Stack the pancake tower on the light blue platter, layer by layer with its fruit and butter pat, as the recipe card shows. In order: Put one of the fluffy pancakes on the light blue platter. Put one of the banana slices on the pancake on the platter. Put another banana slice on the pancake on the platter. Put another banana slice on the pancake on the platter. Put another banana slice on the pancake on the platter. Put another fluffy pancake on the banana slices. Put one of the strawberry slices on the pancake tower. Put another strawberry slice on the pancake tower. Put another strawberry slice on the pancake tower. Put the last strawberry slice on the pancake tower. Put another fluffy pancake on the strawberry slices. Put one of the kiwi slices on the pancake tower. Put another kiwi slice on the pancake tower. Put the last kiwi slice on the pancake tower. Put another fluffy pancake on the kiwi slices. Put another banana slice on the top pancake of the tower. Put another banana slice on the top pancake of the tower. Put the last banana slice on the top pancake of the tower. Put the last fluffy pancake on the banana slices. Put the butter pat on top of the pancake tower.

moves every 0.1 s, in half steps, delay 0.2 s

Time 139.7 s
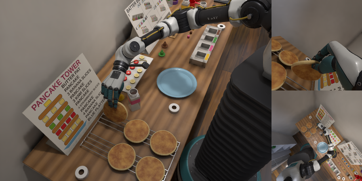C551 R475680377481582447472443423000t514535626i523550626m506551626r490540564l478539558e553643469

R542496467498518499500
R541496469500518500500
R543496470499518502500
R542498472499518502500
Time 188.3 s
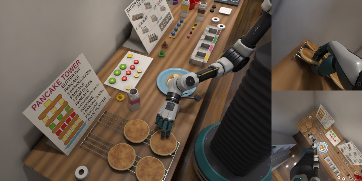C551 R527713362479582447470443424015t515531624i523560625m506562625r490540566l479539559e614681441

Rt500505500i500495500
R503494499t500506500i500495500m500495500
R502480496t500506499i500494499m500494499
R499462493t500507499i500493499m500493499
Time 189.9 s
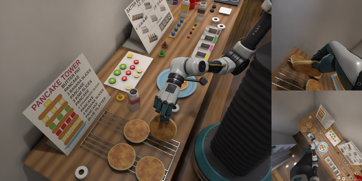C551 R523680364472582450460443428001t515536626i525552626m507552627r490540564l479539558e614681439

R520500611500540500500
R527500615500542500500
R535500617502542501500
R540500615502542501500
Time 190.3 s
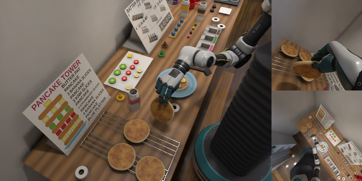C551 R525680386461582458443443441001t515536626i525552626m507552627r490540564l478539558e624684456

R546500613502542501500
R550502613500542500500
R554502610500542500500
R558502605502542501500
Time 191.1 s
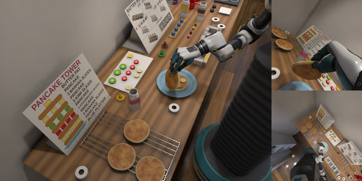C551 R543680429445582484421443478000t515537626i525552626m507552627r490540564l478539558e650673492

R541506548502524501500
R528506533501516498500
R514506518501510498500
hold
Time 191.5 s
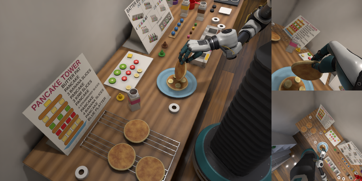C551 R552681441442582494419442492000t515537626i525552626m507552627r490540564l478539558e657666499

hold
R500500496
hold
hold
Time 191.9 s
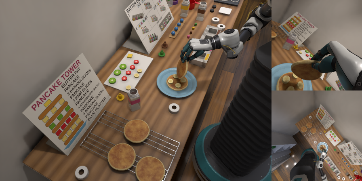C551 R554682443443582497418443496000t515537626i525552626m507552627r490540564l478539558e658664501

hold
hold
hold
hold
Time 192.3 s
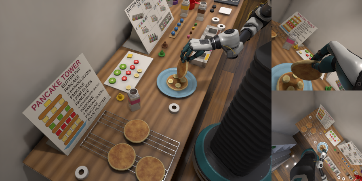C551 R554682444443582497418443496000t515537626i525552626m507552627r490540564l478539558e659664501

R480500495
R460504492502500501500
R443506490
R438508490
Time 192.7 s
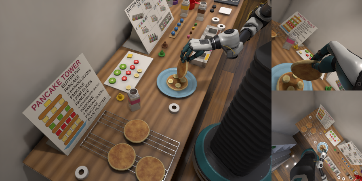C551 R553682444443582497418443496000t515537626i525552626m507552627r490540564l478539558e658665501

R438512490
R446520492
R468534493
R493546497
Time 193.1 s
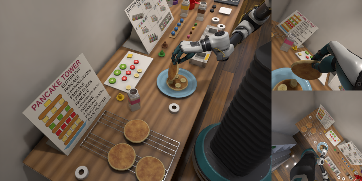C551 R540685442443582497418443495000t515537626i525552626m507552627r490540564l478539558e646669497

R521548497
R541544497
R550540497
R551540500
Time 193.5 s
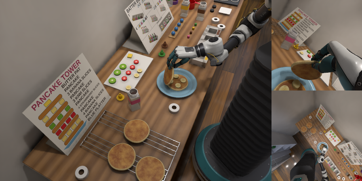C551 R540693442443582498418442495000t515537626i525552626m507552627r490540564l478539558e651671494

R549540499
R547542500
R542546500
R538548498
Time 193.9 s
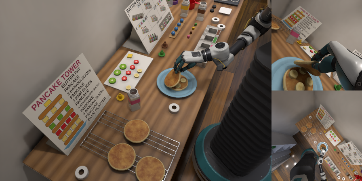C551 R549701443442582498418442496000t515537626i525552626m507552627r490540564l478539558e661670493

R534546499
R528538498
R516524499
hold
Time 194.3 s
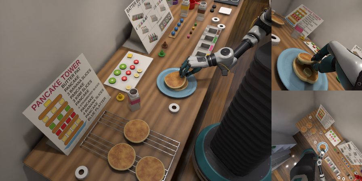C551 R557710443442582498418442496000t515537626i525552626m507552627r490540564l478539558e666668493

R499500497501498498500
hold
hold
hold
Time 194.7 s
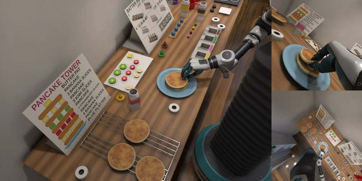C551 R558712443443582497418443495000t515537626i525552626m507553627r490540564l478539558e666668493

hold
hold
R497498496
R495498496
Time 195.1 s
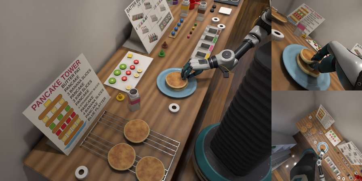C551 R558712443443582497418443495000t515537626i525552626m507553627r490540564l478539558e666668493

hold
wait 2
Rt500507498
Rt500503499i499501500m499500499l501500501
Rt500496499i500509501m499508499r500500501
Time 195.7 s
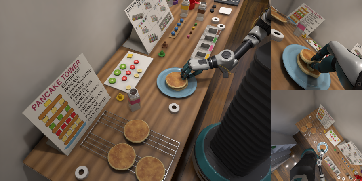C551 R558712443443582497418443495000t515537626i525551626m507552627r490540564l478539558e666668493

Rt500491499i500514500m500514499r500500502l500500502
Rt500491499i500513499m500512499
Rl500500501
hold
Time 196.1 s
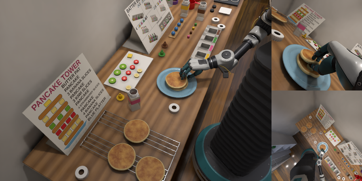C551 R558712443443582497418443495019t515530625i524563626m506565626r490540566l478539559e666668493

Ri499501500
R504496497i499500500
R525484499497500501500
R547468500
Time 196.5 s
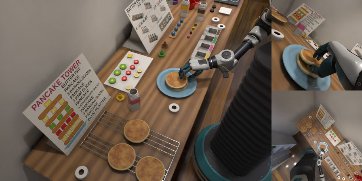C551 R558712443443582497418443495025t515527624i524567626m506567626r490540566l479539560e666668493

R545442499
R527426500
R508440497
hold
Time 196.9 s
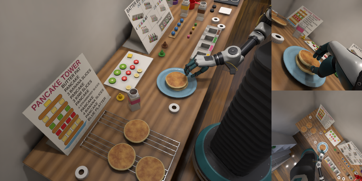C551 R565703443443582496418442496025t515527624i523567626m506567626r490540566l479539560e673663495

hold
hold
hold
Rt500499500i500502500m500499499
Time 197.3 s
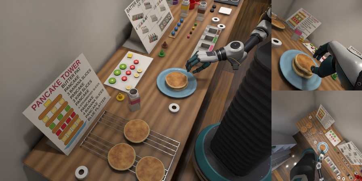C551 R565700443443582496418443495025t515527624i523567626m506567626r490540566l479539560e673663496

Rt500491502i499511502m499491494
Rt500477502i497524502m499481478
Rt500468500i496532499m499480462
Rt500471497i495526497m499487462
Rt500482496i496516496
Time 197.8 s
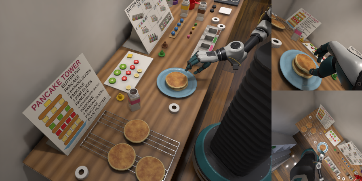C551 R565700443443582496418443495048t515506627i522590628m505548602r490540566l479539560e673663496

Ri495506498m501500488
Rm501500494
Rm501500496
hold
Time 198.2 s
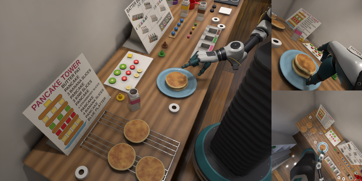C551 R565700443443582496418443495070t515489623i516604624m506544577r490540566l479539560e673663496

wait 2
R496496498t500502501i500497501
R478488509500500496500t500516501i500483500
R454480522503502490500t500518497
R428480534503502484500i500487495
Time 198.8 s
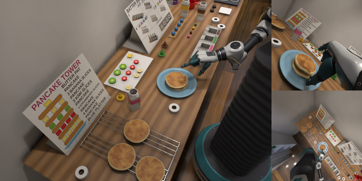C551 R564700444443582496418443496064t515492624i515599625m506543575r490540566l479539560e672662497

R412490544503504479500t501510489i501487483
R403498549502504477500t501510486i501489485
R400504552502504477500t501511489i501493491
R400510552502504477500t500507495i500498500m500500499r500500499l500500499
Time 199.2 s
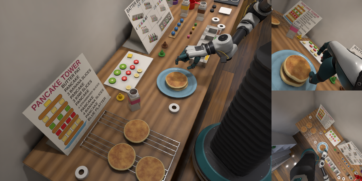C551 R549698452454589497411454496034t516512614i516578610m506543575r490540566l479539560e647655512

R399514554502506477500t500501498i500499499m499500500r499500500l501500500
R400518552500506476500t500502498i500498497
R400522552502504477500t501509497i502491495m500500497r500500498l500501498
R399526554502504477500t500501499i500500499m501500500r501500500l500501500
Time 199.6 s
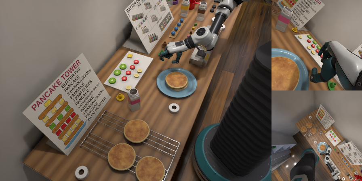C551 R533701461466594499406466498027t516518608i516576609m506543574r490540566l479539559e625641520

R402528553501504479500l500500501
R402528551500504478500i499504502m500500502r500500501
R404530552500504478500
R405534550500504478500
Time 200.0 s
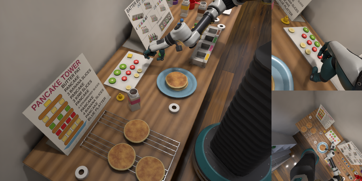C551 R512707473483599500401483501025t516519606i516575607m507543574r491540566l479539560e613647513

R409538547501502480500
R431542533501502485500
R452544521502500487500
R479534508
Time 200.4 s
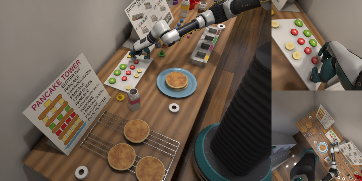C551 R496714482497600499400497503025t516519606i516575608m506543574r490540566l479539560e601657497

hold
hold
R503496499
hold
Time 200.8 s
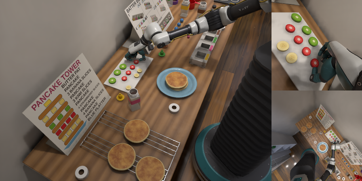C551 R493719483500600500400500502025t516519606i516574608m506543574r490540566l479539560e597659490

hold
R503514499t501505500i501495500
R504530500500502500500
R507528499i501495500
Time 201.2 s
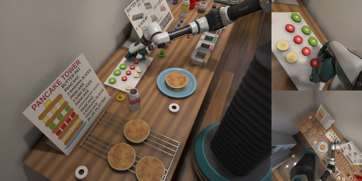C551 R493720483500600500400500502024t516520606i516573608m506543574r490540566l479539560e597660490

Ri500495500
Rt500501500i500495500
R503498499t500502500i500495500
Rt500504500i500495500
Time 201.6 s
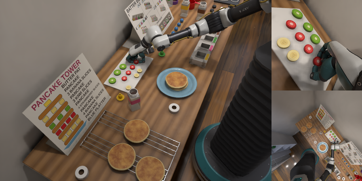C551 R493723483500600500400500503016t517524606i517567608m506543574r490540566l479539560e597661488

Rt501505500i501495500
Ri501495500
R504494497t500501499i500499499l500500499
R512472493t500501499i500499499m500500499r500500499
R526446483t500502499i500498499m500500498
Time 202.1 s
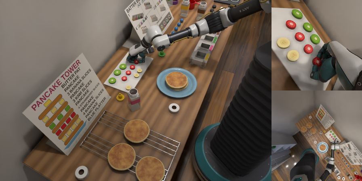C551 R493723484500600500400500503013t517525607i518564608m506543574r490540566l479539560e597661488

R556436467l500500499
R585444448r500500499
R606460436500500500500
R611466429
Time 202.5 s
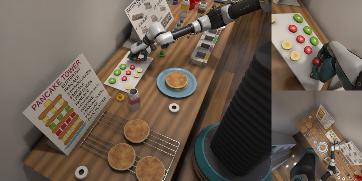C551 R500715480500600500400500503013t517526607i517565608m506543573r490540565l478539559e605657500

R611474429
R610478428
R609484430
R609490430
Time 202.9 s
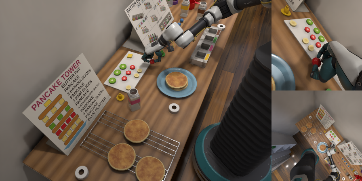C551 R520709467499600500400499503013t517526607i517565608m506543572r490540564l478539558e614650511

R608504432
R596518437
R569536453
R534542474
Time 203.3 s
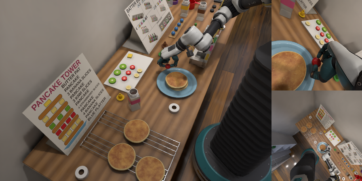C551 R541709455499600500400499503013t517526607i517565608m506543572r490540564l478539558e629661507

R509534491
hold
hold
hold
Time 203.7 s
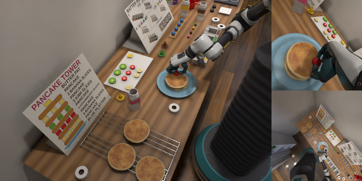C551 R548715451500600500400500503013t517526607i517565608m506543572r490540564l478539558e637669498

hold
Rt500500499i500499500
R500498496t500497500i500503500m500500501r500500501
Rt499494500i499508499l500500501
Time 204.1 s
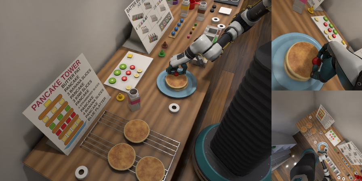C551 R547715451500600500400500503013t517526607i517565608m506543572r490540564l478539558e637669498

Rt499493500i499509499m500500502r500500502
hold
hold
hold
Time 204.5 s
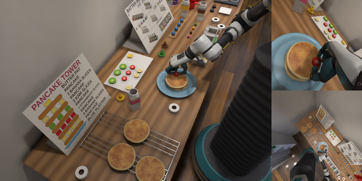C551 R547715451500600500400500503024t517520606i516573608m506543574r490540566l478539559e637669498

hold
R496484500500498500500
R485460504500496500500
R460448514500490500500
R426460525500482500500
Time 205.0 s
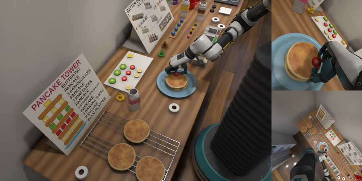C551 R547714451500600500400500503026t516519606i516575608m506543575r490540566l478539559e634666501

R400480534501474498500
R386494539500472500500
R386500539500472500500
R389506538499472502500
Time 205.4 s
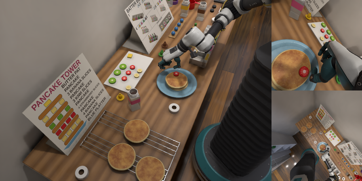C551 R533708456500600500401500490026t516519606i516575608m506543575r490540566l478539559e617651511

R389510538499472502500
R390514540501472503500
R390518540502472501500
R399522536502474501500
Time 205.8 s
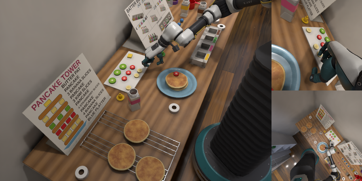C551 R511710464501600500404500472026t516519606i516575608m506543575r490540566l478539559e606653504

R411528528499476502500
R431536520499480502500
R453538511501486503500
R479526501502492501500
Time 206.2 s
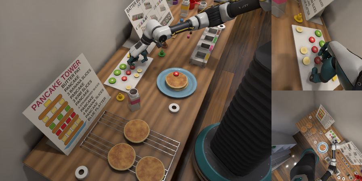C551 R492714472500600500410500457026t516519606i516575608m506543575r490540566l478539559e591656488

hold
hold
hold
hold
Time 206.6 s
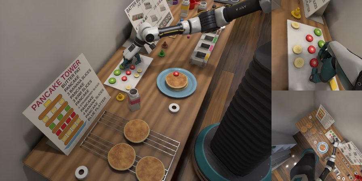C551 R487719472500600500412500453026t516519606i516575608m506543575r490540566l478539559e587656482

hold
hold
R507496499
hold
hold
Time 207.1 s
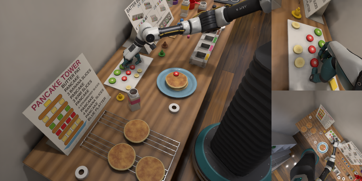C551 R487719472500600500412500453026t516519606i516575608m506543575r490540566l478539559e587656482

hold
R503512499t500502500i500498500
R501526498t500505500i500495500
R504526497i501495500
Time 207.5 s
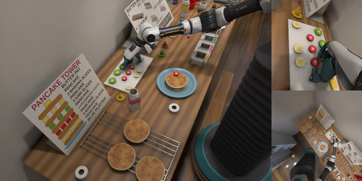C551 R488719473500600500412500453026t516519606i516575608m506543575r490540566l478539559e587656482

R501510498i501495500
Ri501495500
Ri500495500
R505496498t501503500i500495500
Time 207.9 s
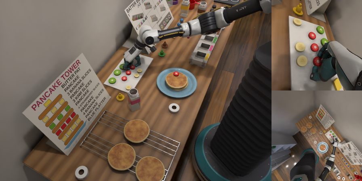C551 R488723473500600500412500453018t516523606i517569607m506543575r490540566l478539559e586657480

Rt501504500i500495500
Rt501505500i501495500
R505492498t501505500i501495500
R513470495500502500500t500501499i500499499m500500499r500500499
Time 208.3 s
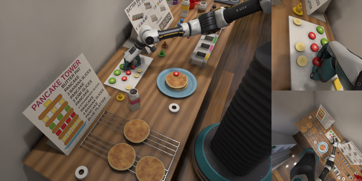C551 R488723472500600500412500453015t517525607i517565608m506543574r490540566l478539559e586657480

R527448491500504500500t500502499i500498499
R552440479500510500500m500500498l501500499
R575452467500514500500r500500499
R596466457500516500500
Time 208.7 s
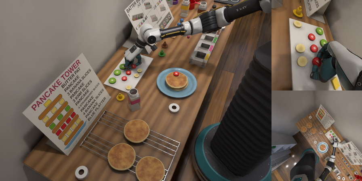C551 R490718472500600500411500454013t517526607i517565608m506543574r490540566l478539559e593657489

R605472453500518500500
R614476448498520499500
R617478445498522499500
R618480443498522499500
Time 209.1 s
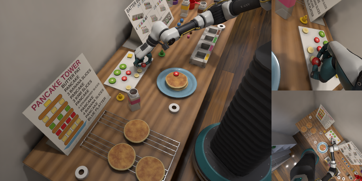C551 R508711464500600501407500464013t517526607i517565608m506543572r490540565l479539558e607654504

R615482444500522500500
R617486445501522498500
R617492445499522497500
R612500447499520497500
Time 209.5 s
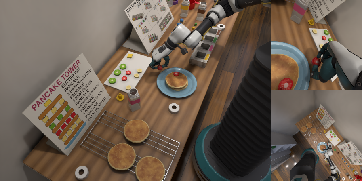C551 R530708454499600500402499478013t517526607i517565608m506543572r490540565l479539558e619653511

R603512452500520500500
R586524459501516498500
R555538473501510498500
R525542485
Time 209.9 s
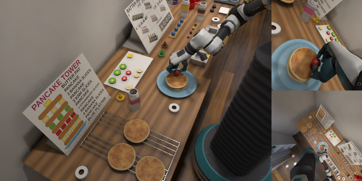C551 R551709446499600500400499491013t517526607i517565608m506543572r490540565l479539558e640670497

R504530495
hold
hold
hold
